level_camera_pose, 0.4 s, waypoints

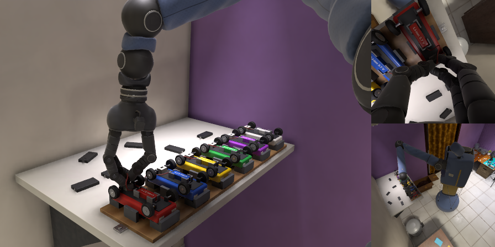R -124 350 677, -7 99 -10, -95 -9 -29, 0, tips 0 -5 173, 15 17 180, -15 1 174. Base. Camera 1231, 1 31 95, 100 -3 0
R469588419493599490405491471000t500500500i500500500m500500500 B500500500

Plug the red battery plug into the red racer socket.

R469590419494599491405492471000t500526484i500467484m500485492
